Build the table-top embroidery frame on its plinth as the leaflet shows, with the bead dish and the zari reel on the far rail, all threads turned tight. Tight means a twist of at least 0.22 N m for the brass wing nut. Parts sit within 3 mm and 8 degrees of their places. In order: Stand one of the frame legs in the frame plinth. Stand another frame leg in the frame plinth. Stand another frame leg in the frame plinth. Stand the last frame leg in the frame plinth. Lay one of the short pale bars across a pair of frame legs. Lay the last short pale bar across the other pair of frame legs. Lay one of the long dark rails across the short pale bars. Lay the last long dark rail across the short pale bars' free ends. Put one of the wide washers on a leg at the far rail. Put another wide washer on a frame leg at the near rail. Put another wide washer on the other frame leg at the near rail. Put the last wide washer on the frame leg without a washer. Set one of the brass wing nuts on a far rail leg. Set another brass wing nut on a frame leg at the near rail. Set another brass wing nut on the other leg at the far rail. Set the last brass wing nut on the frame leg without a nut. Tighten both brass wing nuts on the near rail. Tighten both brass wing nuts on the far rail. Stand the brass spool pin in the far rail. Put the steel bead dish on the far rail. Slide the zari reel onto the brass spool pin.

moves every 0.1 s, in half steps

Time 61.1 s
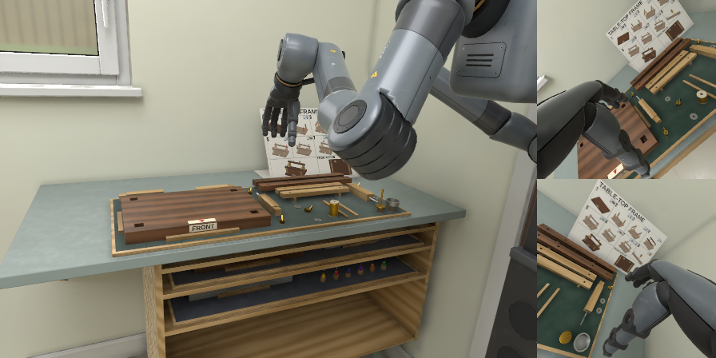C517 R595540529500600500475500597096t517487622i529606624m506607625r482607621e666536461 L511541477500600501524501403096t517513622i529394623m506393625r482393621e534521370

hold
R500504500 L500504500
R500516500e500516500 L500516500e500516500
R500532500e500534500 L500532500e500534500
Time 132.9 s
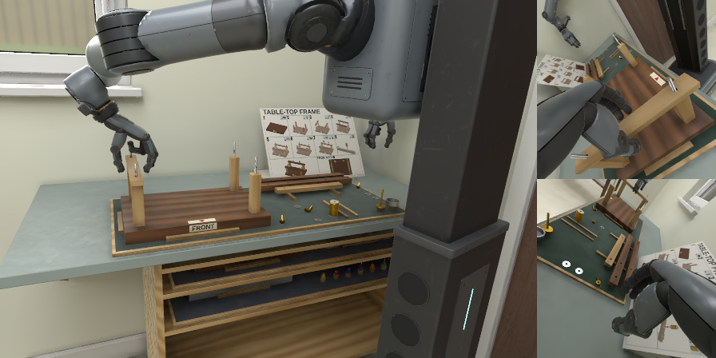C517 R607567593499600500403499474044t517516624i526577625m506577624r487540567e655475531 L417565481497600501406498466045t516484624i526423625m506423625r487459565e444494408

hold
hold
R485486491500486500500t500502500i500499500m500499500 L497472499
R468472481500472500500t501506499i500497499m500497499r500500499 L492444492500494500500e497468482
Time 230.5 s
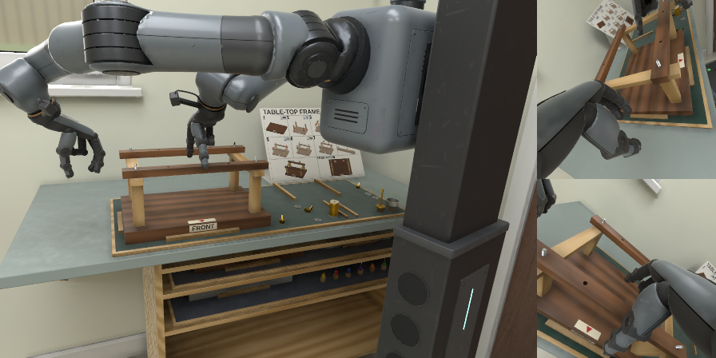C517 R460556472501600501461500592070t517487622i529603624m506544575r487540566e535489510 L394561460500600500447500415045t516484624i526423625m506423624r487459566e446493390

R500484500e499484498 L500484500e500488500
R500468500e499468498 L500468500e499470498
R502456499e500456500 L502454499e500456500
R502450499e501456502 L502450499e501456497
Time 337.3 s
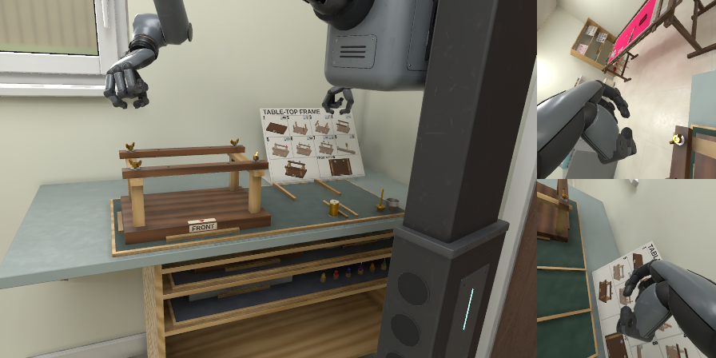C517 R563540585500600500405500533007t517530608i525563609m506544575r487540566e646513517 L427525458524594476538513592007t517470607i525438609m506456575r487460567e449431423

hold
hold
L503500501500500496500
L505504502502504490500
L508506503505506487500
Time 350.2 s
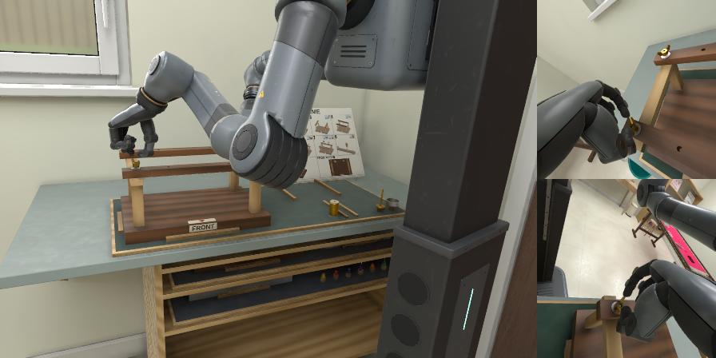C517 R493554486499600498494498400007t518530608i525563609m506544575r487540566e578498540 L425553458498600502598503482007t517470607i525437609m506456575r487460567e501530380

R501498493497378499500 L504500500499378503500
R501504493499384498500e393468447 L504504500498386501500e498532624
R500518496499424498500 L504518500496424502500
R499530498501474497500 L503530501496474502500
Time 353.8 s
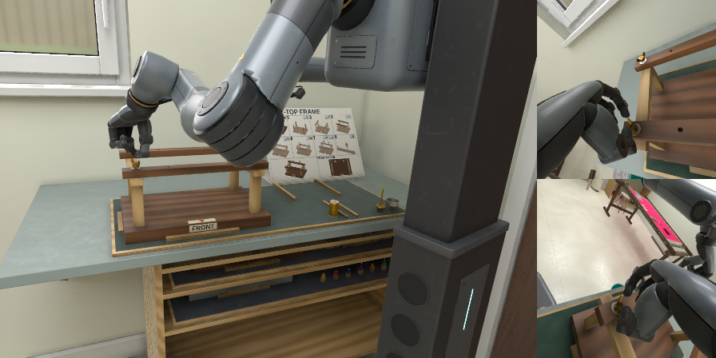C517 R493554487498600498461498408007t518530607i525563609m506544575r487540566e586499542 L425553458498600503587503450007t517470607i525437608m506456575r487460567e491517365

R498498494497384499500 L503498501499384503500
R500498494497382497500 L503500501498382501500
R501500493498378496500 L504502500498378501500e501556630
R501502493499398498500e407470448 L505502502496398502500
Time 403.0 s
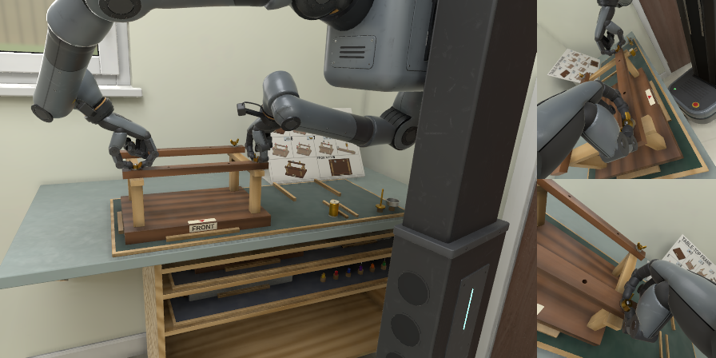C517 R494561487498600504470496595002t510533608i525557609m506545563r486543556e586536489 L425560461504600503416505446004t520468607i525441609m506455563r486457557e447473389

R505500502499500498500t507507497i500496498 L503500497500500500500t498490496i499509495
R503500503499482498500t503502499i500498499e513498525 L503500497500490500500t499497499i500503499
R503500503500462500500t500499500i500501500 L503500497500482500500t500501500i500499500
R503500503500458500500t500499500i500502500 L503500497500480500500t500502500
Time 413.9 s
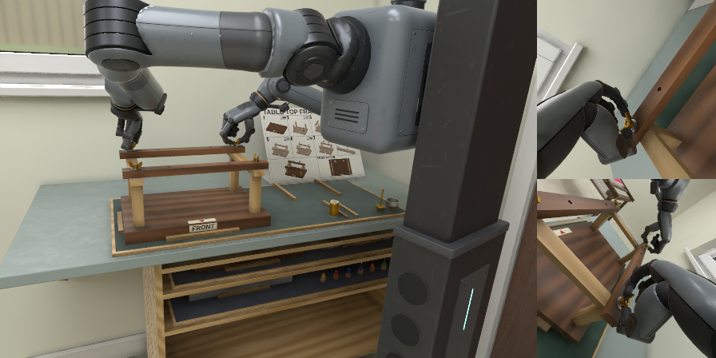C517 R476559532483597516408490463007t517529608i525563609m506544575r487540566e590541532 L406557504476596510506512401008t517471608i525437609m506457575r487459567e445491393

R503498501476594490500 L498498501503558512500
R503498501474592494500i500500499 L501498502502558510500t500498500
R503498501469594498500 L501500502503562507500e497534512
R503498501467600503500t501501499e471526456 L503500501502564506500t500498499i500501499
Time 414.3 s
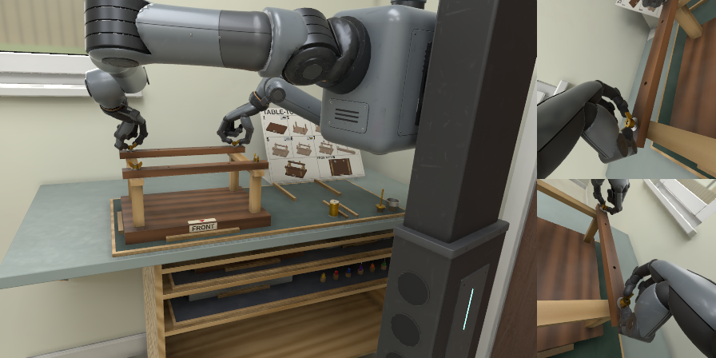C517 R477559531495600502405495531007t517529608i525563609m506544575r487540566e585548523 L406557504474594523463513408007t518471608i525437609m506457575r487459567e445492395

R503500501467606510500e477514471 L503500501501568502500
R504500500469608515500e483500492 L503498503500572500500t499499499
R504500500475612519500i500499500e483488505 L503498503497574497500i500501500
R504500498483614520500e470476517 L503500503494574496500
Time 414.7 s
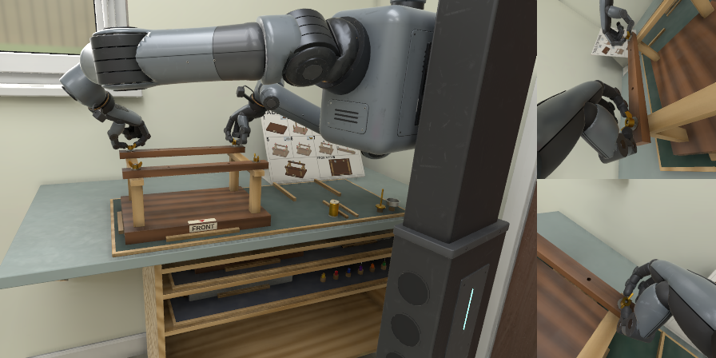C517 R477559531480597488456502590007t517530607i525563608m506544575r487540566e581549520 L406557505487593534423512438007t518470608i525437609m506457575r487459567e443501406

R503500497493612518500t501503499i500497499m500500498r500500499e449482493 L505500502490574498500
R503500497497598512500t501504499m500500497r500500497 L504500500488566498500
R501500497499556507500t501504499m500500497 L504500500490538498500
R502498499500510500500t501503499m500500497r500500497 L504498498496504500500
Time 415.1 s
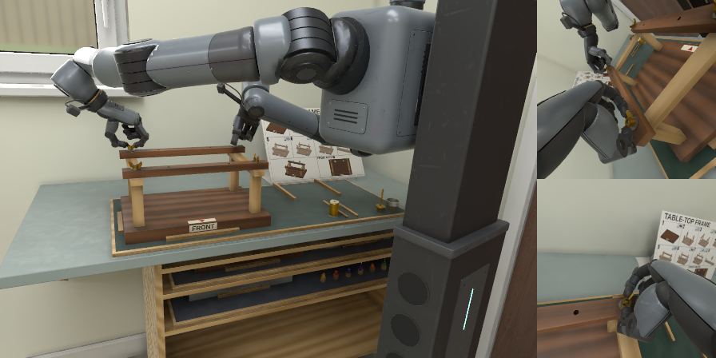C517 R476559530466594502520506598006t517530608i525561608m506544572r487540564e571548515 L407557505503595532404511475006t517470607i525437609m506457575r487459567e444503428

R502496504502464495500m500500497r500500497e525494528 L503498497503462501500
R502494504503432492500t500502499i500500501r500501498 L501496497507432501500
R502490504505414487500i500501501r500501500 L500490496507414501500
R499486503508404483500t500499500i500502501m500500506r500500505e547470560 L501484497505404502500t500501501e510448379
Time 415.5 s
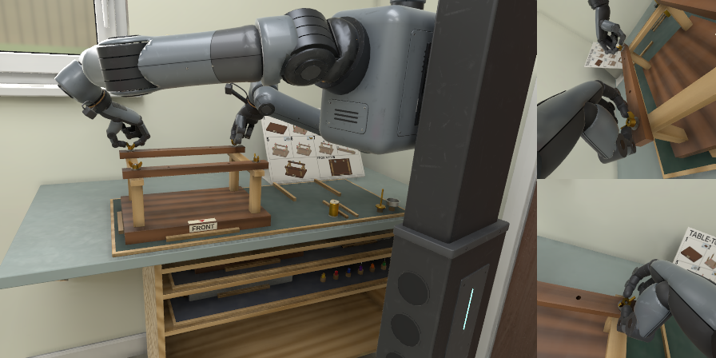C517 R477558531473596492479503598004t517532607i525561609m506544569r487541561e579546523 L406556505488594533422512438006t517469607i525438609m506457575r487459567e443502407

R497482503513408484500m500500506 L503486497502410499500e511436413
R497484503514424487500r500499504 L504490498500426496500
R499488503515436489500 L502490499500438494500
R498490501515440489500 L499490498497442493500
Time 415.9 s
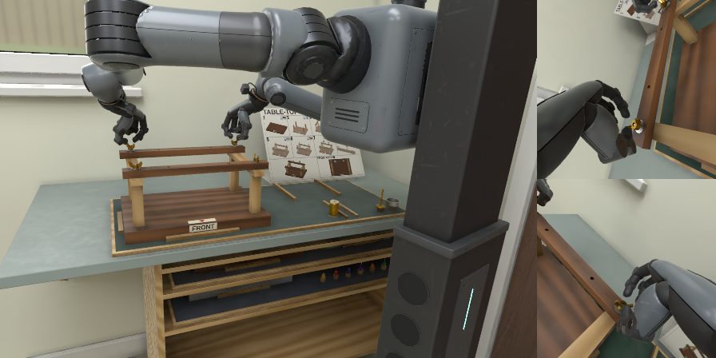C517 R477556531490599491430499571006t517530607i525562609m506544575r487540567e585538533 L406554504474594521469512406006t517470608i525438609m506457575r487459567e445490394

R496490500517440493500 L502492499498442490500
R497492499518440497500 L503494501499440487500e502510490
R498492501521440498500 L502496499499438487500e501534491
R497494499523430499500e508484514 L499496498499428483500e501552497
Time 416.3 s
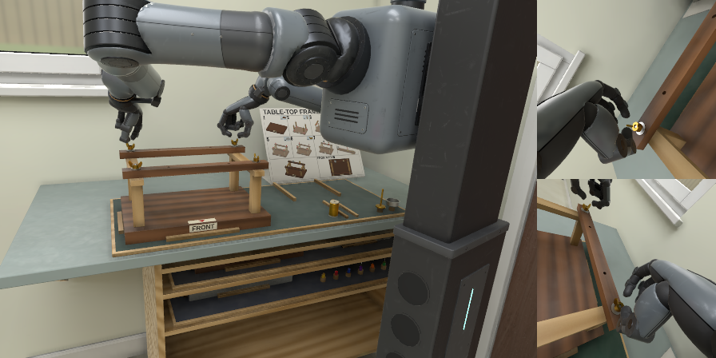C517 R477554532496600503406495533006t517530607i525562609m506544575r487540567e588533539 L406553504477597508513511401007t517470608i525438609m506457575r487459567e446491392

R497496497529414503500e526462530 L499498498504412474500
R499500498530402509500 L498502496508400468500
R500498500525398513500 L499500498515398468500
R500500500519400514500 L501500497519400473500
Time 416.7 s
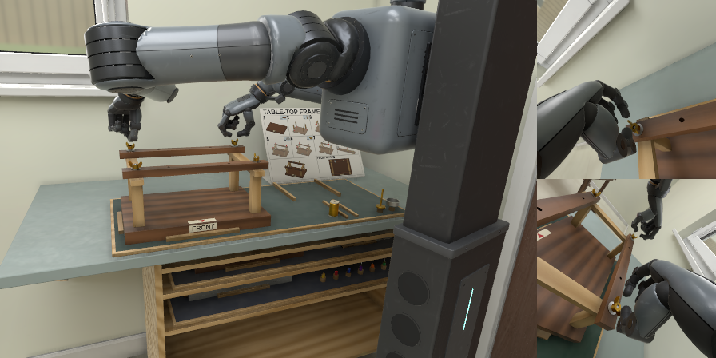C517 R476553531483597517407490464006t517530607i525562609m506544575r487540567e593524545 L407552503497600505575505434007t517470608i525438609m506457575r487459567e445501395

R500500500513404514500 L503502497523402477500
R500498500507402512500 L503504497525402483500
R499498498502398506500 L504502498527400486500
R498498496500394500500 L504504500525398492500e500542552
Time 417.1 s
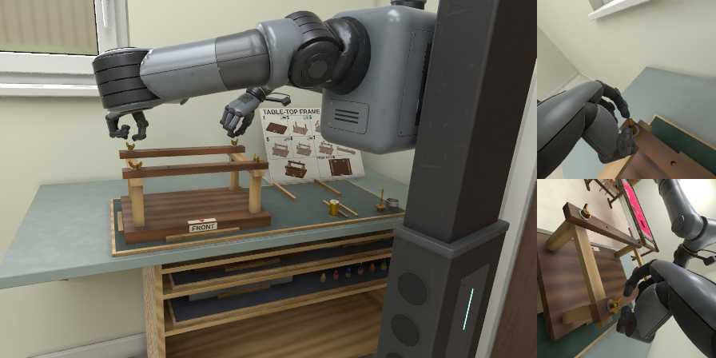C517 R475553531465594506456489411006t517530607i525562609m506544575r487540567e587517547 L407552503502597524600498500007t517470608i525438609m506457575r487459567e445510400

R498502496498394494500 L504506500519396499500e500534567
R498506494500404489500 L504510500513404501500
R500520494501438491500 L505524502507440501500
R502532495500482496500 L504534500500484500500
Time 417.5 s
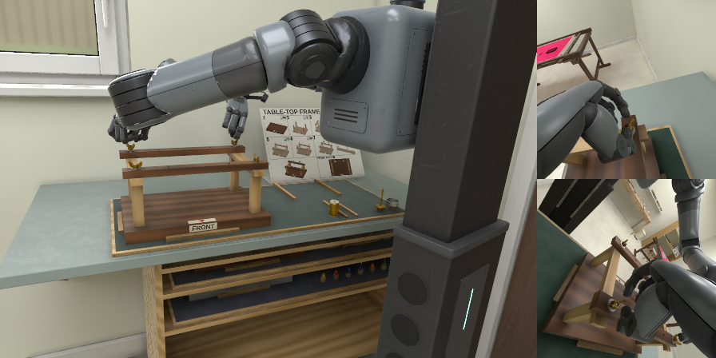C517 R474555530472595484518489402006t517530607i525562609m506544575r487540567e565511540 L407555503484594532580493559007t517470608i525438609m506457575r487459567e446517413

R504524500499538503500 L501524497493538499500
R504508505499582507500 L499506498487580499500
R506500504500602506500 L500496500481600501500
R504498500499606503500 L498496501477604503500
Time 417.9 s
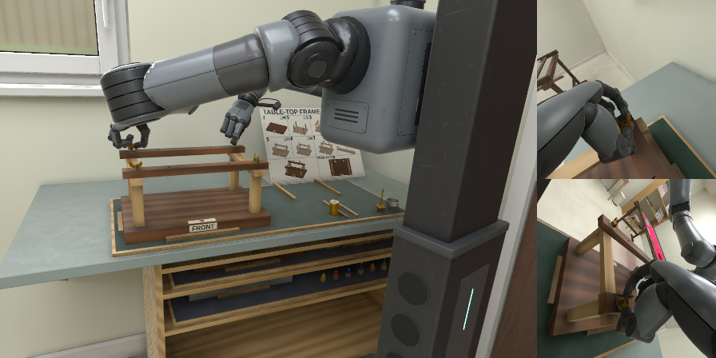C517 R475559531466594500471489405007t517530607i525563609m506544575r487540567e582518545 L407558503498596527598498518007t517470608i525437609m506457575r487459567e446513403

R502500499497602497500e583522511 L496498500474602506500
R501500497492596492500e549540492 L496498502475598513500t500499499
R502498499489594489500 L497498503475596519500
R501498502484600487500e502550473 L500498504478600525500
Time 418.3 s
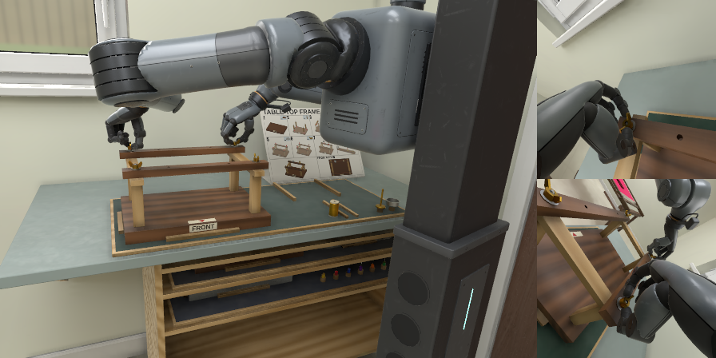C517 R476559532478596516415490448007t517530607i525563609m506544575r487540567e594525545 L407558503500600507585504447007t517471608i525437609m506457575r487459567e445504396

R500498500478602490500 L502498504483600531500
R501500502472606490500 L501496502488604533500
R503500501470598495500t501500500 L501498502495598530500
R503500501474582500500 L499498503501580523500
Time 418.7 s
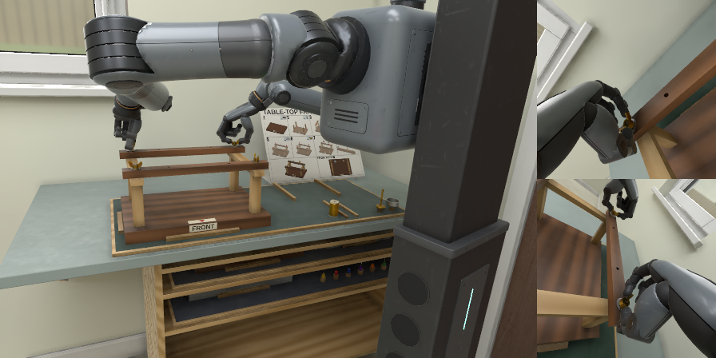C517 R476559532495600506402494519007t517529608i525563609m506544575r487540567e590535537 L406558503480598505527510404007t517471608i525437609m506457575r487459567e446497392

R503500501477572503500 L501498502503570518500
R503500501480566504500t501501500 L500498500504564514500
R503500501481564506500 L498498501502562510500t500498499
R502500499482560508500 L499498503503560507500e496524517
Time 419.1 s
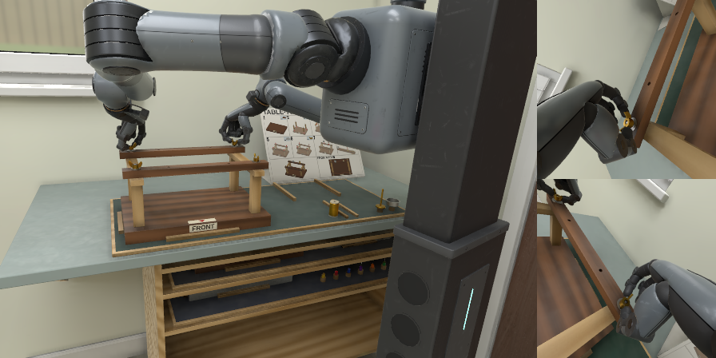C517 R477559531491599492423498564007t517529608i525563609m506544575r487540567e586542530 L406558504474595518478512403007t518470607i525437609m506457575r487459567e445493393

R504500498484560509500 L502496504505560507500e497550519
R504500498486570513500e478518474 L501498502502572504500i500500499
R504502498485590517500t501502500 L501498502498590501500t499498499
R503502497489596515500e457504470 L504496505497598497500t499499500
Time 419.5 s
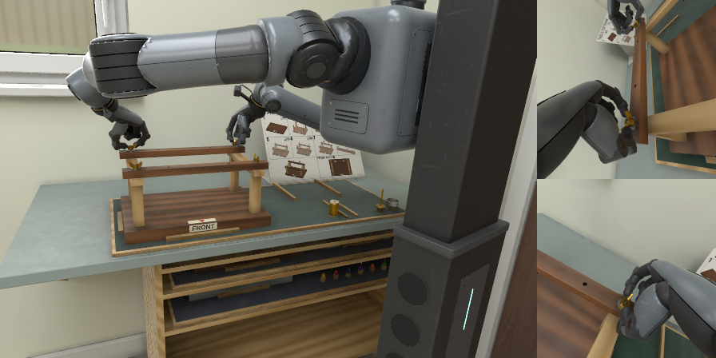C517 R477559531476596489467503594007t517529608i525563609m506544575r487540567e581547523 L406557505483593532431512429007t518470607i525436609m506457575r487459567e444504402

R502502495495592513500i500499499e450480495 L504500505492594497500
R501500497499578509500t500501499e449466508 L505498502488582497500t499499500i500501500
R502498499500546504500 L507498501490550498500
Li500502500
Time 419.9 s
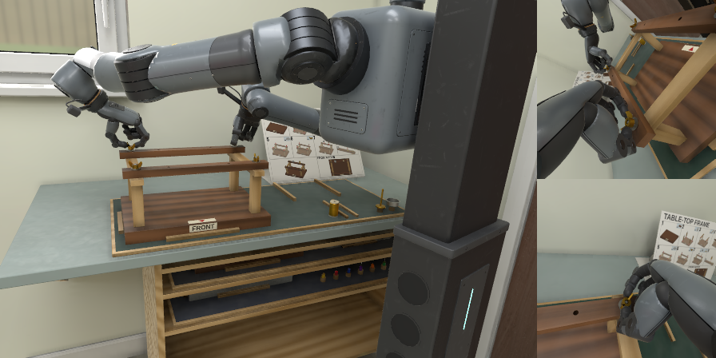C517 R477560531466594502520505598007t517530608i525562608m506544575r487540567e572543522 L407558506503595532404512476006t517470607i525437609m506457575r487459567e444506428

R502498499500502500500 Li500501500
hold
R500498500499492498500i500500501e505494511 L502498499498492501500t500499500i500499500
R501496502500464496500e526488530 L500498500503462503500
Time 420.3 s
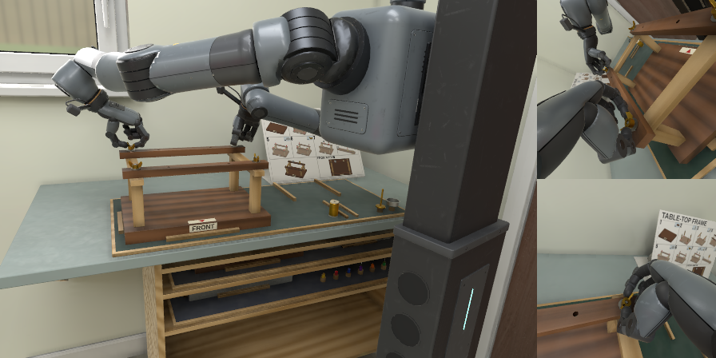C517 R477560530466594501519505598007t517530608i525562609m506544575r487540567e572542523 L407558505503595531404511475006t516470608i525438609m506457575r487459567e444506427

R502494504501434493500 L498496496510434502500
R501488502506414489500t501502499 L500490494510416502500t501500500
R501482502511402485500e550462557 L500484496505402502500
R500482504513406484500t500499500e540454555 L502482499502404499500
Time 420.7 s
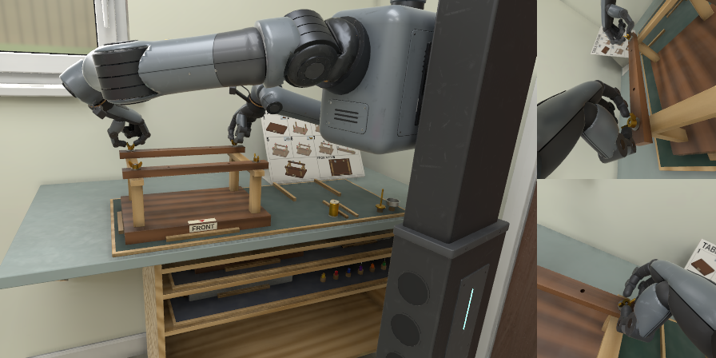C517 R477558530478597489463502593005t518531607i525562609m506544575r487540567e582537533 L406556505482594530434511426006t517469608i525437609m506457575r487459567e444503401

R498486505515420485500 L503486501500420496500t500501500e508436438
R497488503517432489500 L500492500500432494500e508450466
R496490500518436490500 L497492499499436492500
R497490499518434492500e512480512 L501492497498436490500e505494485
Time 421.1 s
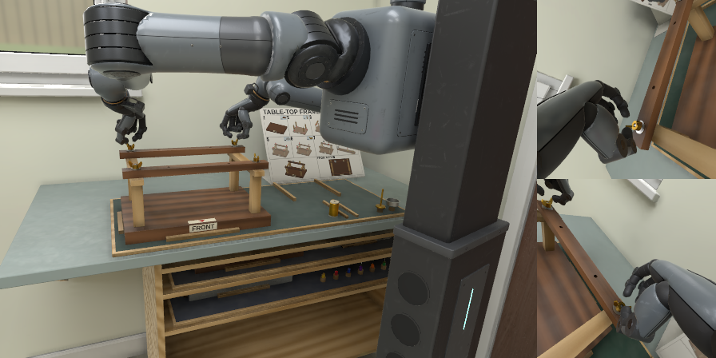C517 R477555531492600494420497560006t517530607i525562609m506544575r487540567e587529541 L406553504474595516482512402007t517470608i525437609m506457575r487459567e445493392

R499492498522434495500e518468523 L502492499499434487500e505526491
R498492501523432497500 L500494500499430483500e504552498
R498494501527418502500 L500498500501416478500
R497498499531402506500 L497500499505402472500
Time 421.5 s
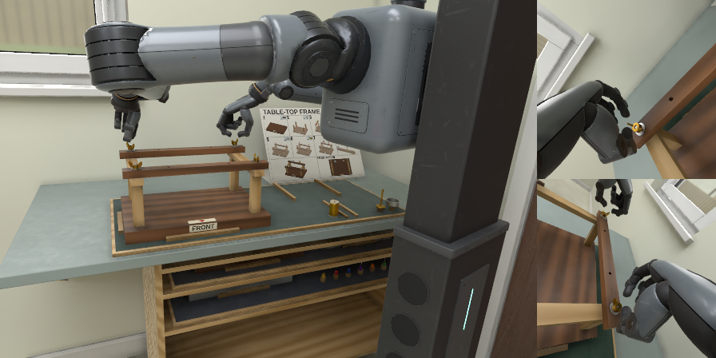C517 R476553532494599509401493510007t517530607i525562609m506544575r487540567e591521546 L406552503483599503536509407007t517470608i525437609m506457575r487459567e446501392

R499500498529398512500 L499500498513398469500
R499500498521400515500 L500500496518400471500
R500500500514406513500e503446518 L502502495520406476500
R498500501509414511500 L502502495521414483500
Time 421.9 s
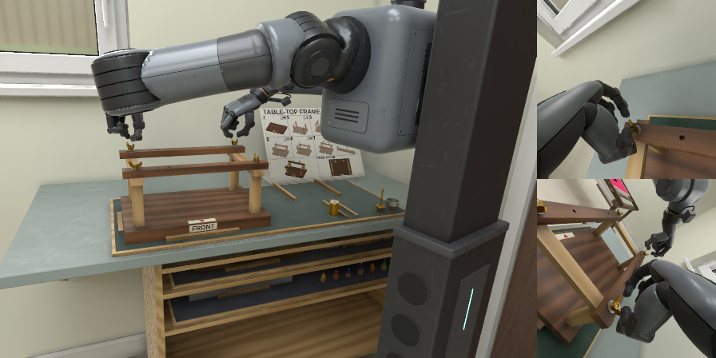C517 R475554531477596517416489446007t517530607i525562609m506544575r487540567e594511550 L407552503501600508586504449007t517470608i525437609m506457575r487459567e446510397

R498498501504416509500 L501502497522414486500e503534527
R499500498500412504500 L502504499522412491500
R498498496500404500500 L504504500521406493500e505538552
R498502494500400494500 L506506500519402499500e505534568
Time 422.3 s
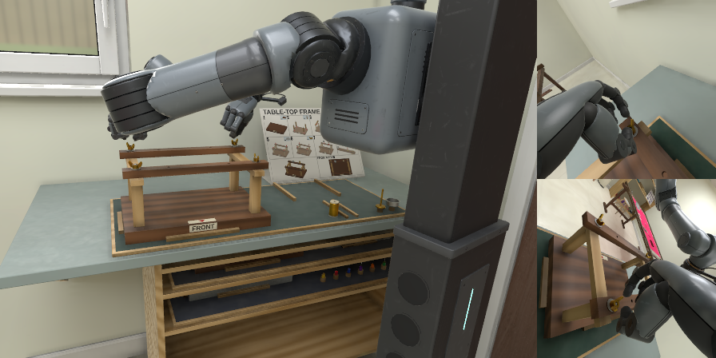C517 R475553531465594498475489404007t517530607i525562609m506544575r487540567e582510548 L407553503497596528598497521007t517470608i525437609m506457575r487459567e447518404

R500508494500406489500 L504510500513408501500
R501522493500440489500 L504524500507440501500
R502532495500482496500 L503534501500484500500
R504524500501538502500 L502524499493538499500
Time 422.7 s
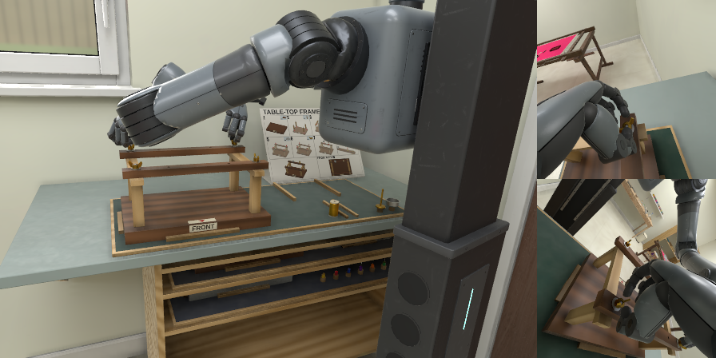C517 R474558530473595484518489402007t517530607i525562609m506544575r487540567e565508540 L407558503484594531580494559007t517470608i525437609m506457575r487459567e449524414

R504508505499580507500 L499506498487580499500
R505498502499596507500e625518543 L499496498483596501500
R504498500499600503500 L499496498479598502500
R502498499497594499500i500500499 L496498500476594506500
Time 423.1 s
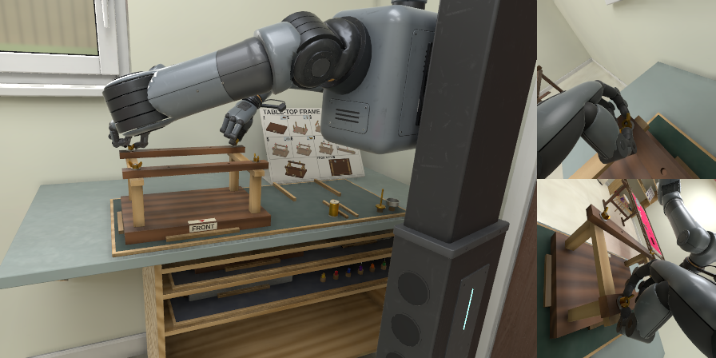C517 R475559531466594505455489411007t517530608i525563610m506544575r487540567e587512549 L407558503501597523600499501008t517470608i525436609m506457575r487459567e447516401

R501498497496586495500e550500509 L494500502476586510500i500501500
R501498497492584492500t500501500e529550488 L497498503477586516500
R501498497485594489500e511588469 L500498504477594523500i500501500
R500496500479604487500 L501498502479602528500t500499499i500501500
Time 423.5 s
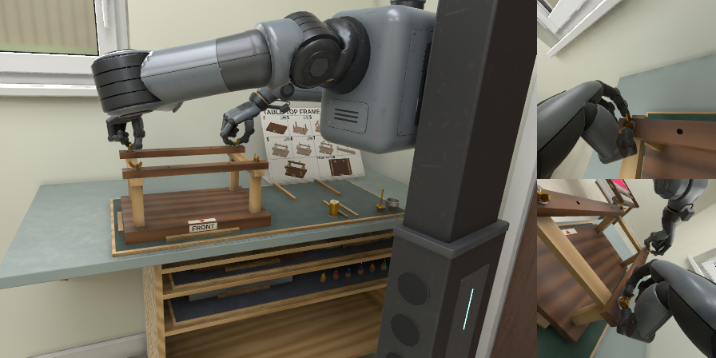C517 R476559532481597516411490456007t516529608i525563609m506544575r487540567e594520547 L406558503497600505579505439008t517471608i525437609m506457575r487459567e446508396

R501496502474608489500t501501500 L501498502485606532500t500498499
R501496502471604493500 L499498503494602531500
R503498501471590499500i500499500 L500496500499588524500i500502500
R503498501475578502500 L500496500501576519500t499498500
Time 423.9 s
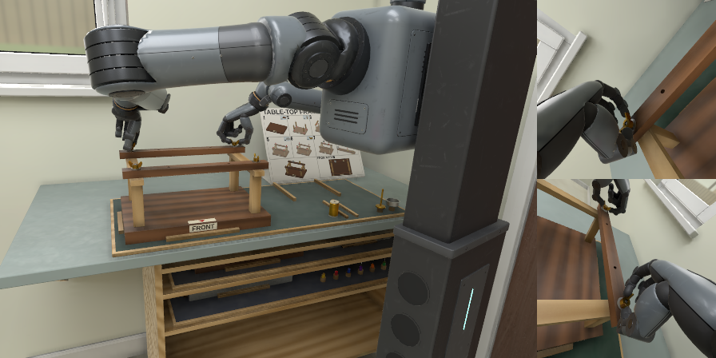C517 R477559531496600503404495528007t517529608i525563609m506544575r487540567e590531540 L406558504478597507517511402007t518471608i525437609m506457575r487459567e446500392

R503498501477570503500t502502499 L500496500503570516500
R502498499479566507500i500499499 L500496500505566513500
R502500499482566510500 L501498502506564508500t499498499i500501499
R504500498485564511500 L502498504505564507500
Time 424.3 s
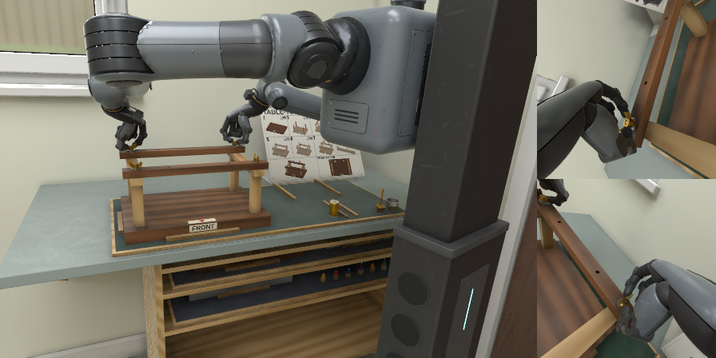C517 R477559531489599490430499571006t518530608i525563609m506544575r487540567e586538534 L406558504474594521468512406006t517470608i525438609m506457575r487459567e445498393

R503500497484572513500e477526466 L501496502502574504500
R503500497485590517500i500499500e465522463 L501496502500592500500
R503502497490596517500 L503498503497600497500
R500502496495592513500e442512455 L504498505491594495500t500500499
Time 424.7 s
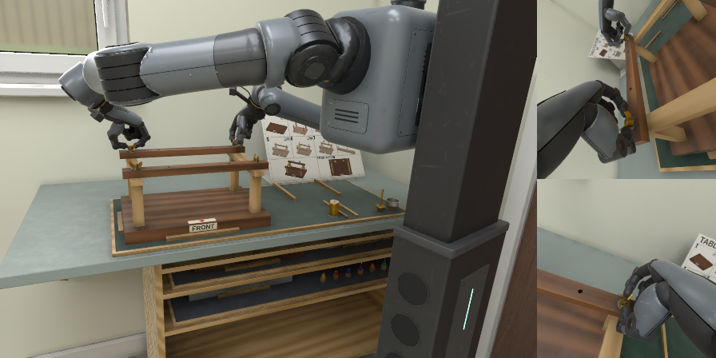C517 R477559531471595492484504599006t518530607i525562609m506544575r487540567e579544526 L406558505489593534419511442006t517469607i525437609m506457575r487459567e444507408

R500500496497580508500t500500499 L505498502490582496500
R501500497500548504500 L507496501492550497500i500501499
R502500499500508500500 L506496500496510500500
R500496500502464495500t501501500e526490530 L502494499503464501500t500500501
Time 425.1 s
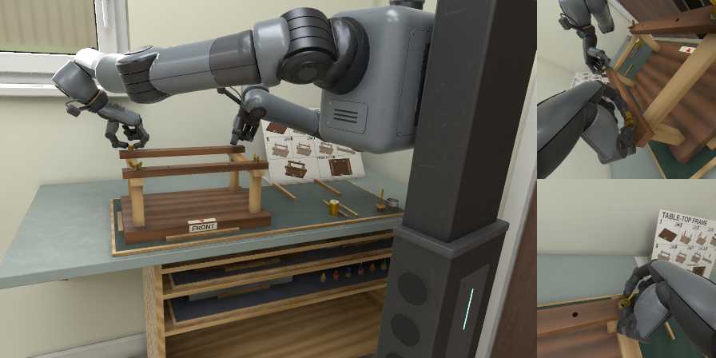C517 R477559531466594502521506598007t517530607i525562609m506544575r487540567e572545520 L407558505503595531404511476006t517470607i525438609m506457575r487459567e444507427

R499494503503432492500 L499492498509432501500
R499490503505412487500t500500501i500501501 L500490496509412501500
R499486503510400483500e552464561 L501486497505400502500i500499501
R499482503515404483500i500501500e539456557 L503482501502404499500e510436400
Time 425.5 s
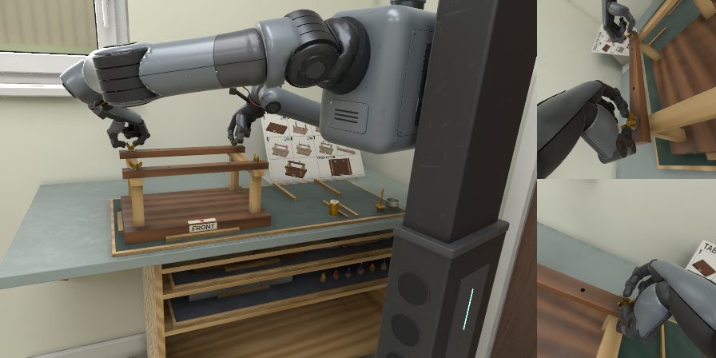C517 R477558530479597489461502592006t518530608i525562609m506544575r487540567e582540531 L405556504482594529436511424006t517470608i525438608m506457575r487459567e444504401

R499484503516422487500e527460543 L505484502502422495500e508436442
R497488503515432489500 L501488502500434494500
R496490502518434490500 L500492500499436492500
R496490500521434493500 L499492498500434489500
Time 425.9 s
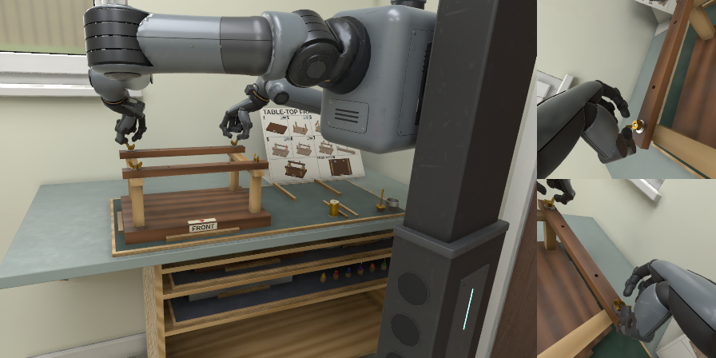C517 R477556531492599493423498564007t518530608i525563609m506544575r487540567e587532539 L406554504474595518477512403007t517470608i525437609m506457575r487459567e445494392

R497490499522434495500 L502492499499432487500e500492496
R499492498523430497500 L502494499499428483500e498506505
R500496500527416502500 L500496500502416475500
R498498501531402506500 L499500498506402469500
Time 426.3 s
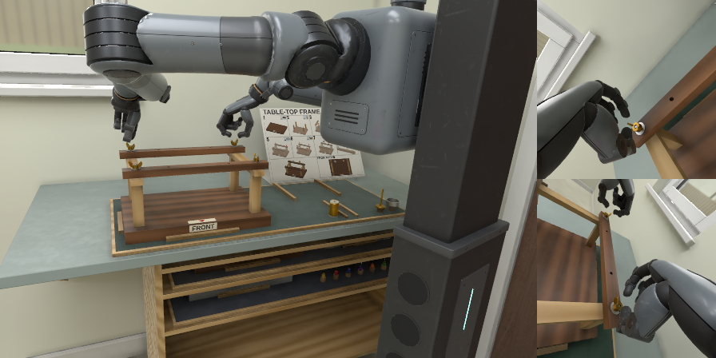C517 R476554531494599510401493507007t518530608i525563609m506544575r487540567e591525544 L406553503484599503538509408007t517470608i525437609m506457575r487459567e445495392

R497498499527400512500 L499500498513400469500
R499500498521404513500 L500502496518402471500
R499500498514408513500 L500502496520406476500
R499500498507410512500 L503502497523412482500
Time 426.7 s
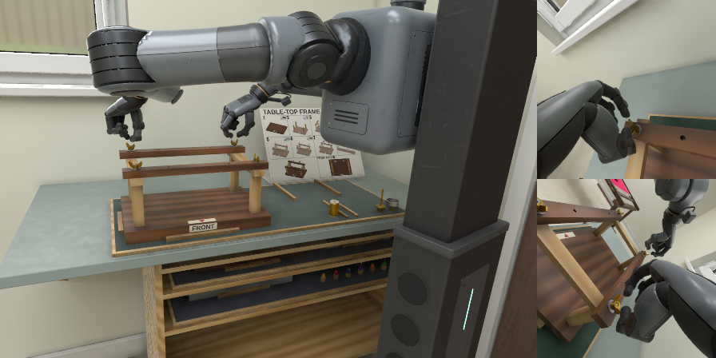C517 R475554531474595516421489439007t518530608i525563609m506544575r487540567e594516549 L407553503502599511590503457007t517470608i525437609m506457575r487459567e445502396

R498500501504410509500 L504502498524410485500
R497500499500404504500 L504502498525404492500e499538539
R498500496499398498500 L504504500522400495500
R498502494499396492500 L505508502517400499500
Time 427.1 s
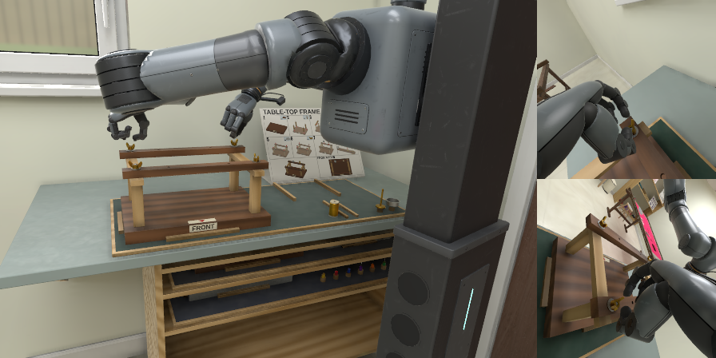C517 R475554531465594497480489403007t518530608i525563609m506544575r487540567e580513546 L407553503496596529597496525007t517470608i525437609m506457575r487459567e445510404

R500504494500412489500 L505508502512414502500e506540571
R500502494499452492500 L504506500505452502500
hold
R506498498501498497500
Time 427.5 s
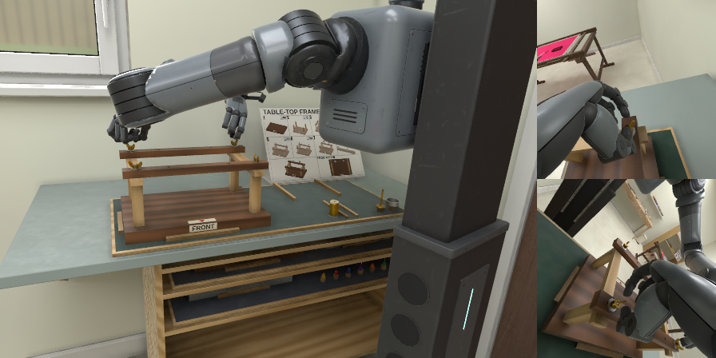C517 R474554530473595483519488403007t518530608i525563609m506544575r487540567e564508540 L407554503483594531579494561007t517470608i525437609m506457575r487459567e446516414

hold
hold
hold
L496504500
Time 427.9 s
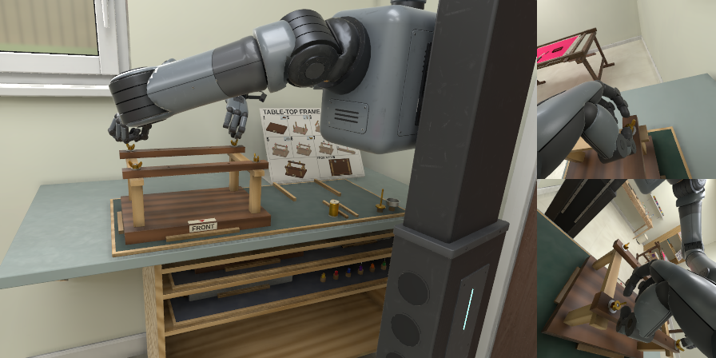C517 R475554530474595484519489403007t518530608i525563609m506544575r487540567e564508540 L407554503483594530579494561007t517470608i525437609m506457575r487459567e446516414

R499500498
hold
hold
hold
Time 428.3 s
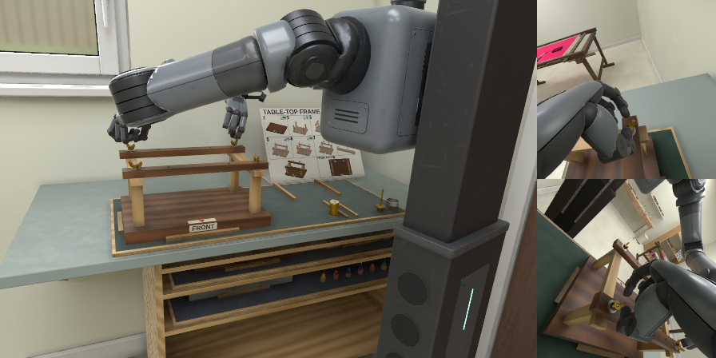C517 R475554529474595484519489403007t518530608i525563609m506544575r487540567e564508540 L407554503483594530579494561007t517470608i525437609m506457575r487459567e446516414

R500518500 L501518502
R500532500501506502500 L500534500499506498500
R501526502500542504500 L497528499495542498500
R500508504499580509500 L496506500488580498500
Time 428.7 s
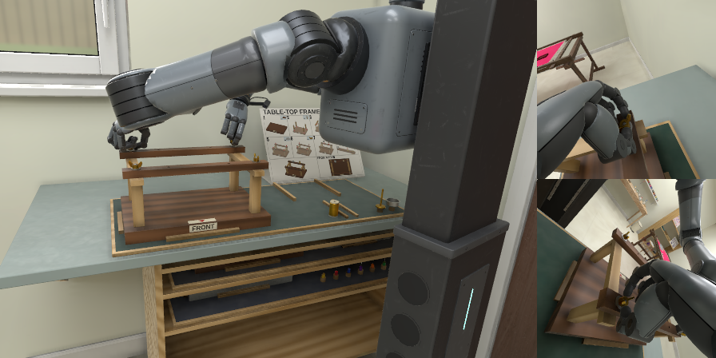C517 R474559530470595490499489401007t518530608i525563609m506544575r487540567e568512541 L406560503491595530590495543007t517470608i525437609m506457575r487459567e446516411

R505500502499600507500e627528544 L499496498483598501500e495450431
R506496500500602504500 L499494498479600502500
R502498499497596499500 L496496500477596508500
R499498498493590494500i500499500e552524500 L494498502477592512500i500502499
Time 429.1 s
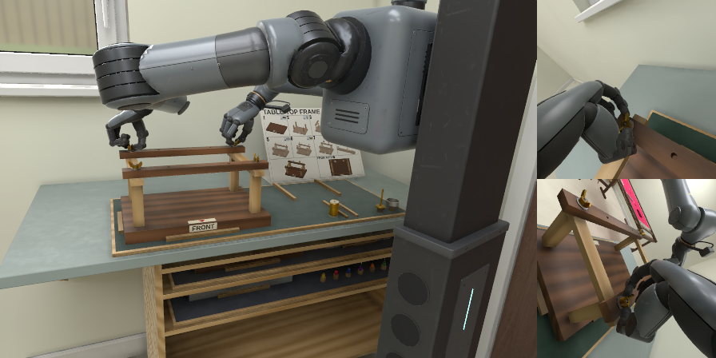C517 R475559531471595512434489426007t517530608i525563609m506544575r487540567e591515548 L407559503503599515597501474008t517471608i525436610m506457575r487459567e445507399

R499498498490590491500e527554482 L494498502477592518500t500499499
R500496500485598489500 L497496503478596525500
R501498502480602489500t500501499i500499500 L499496503482600529500
R501498502474606489500 L499496503488604533500
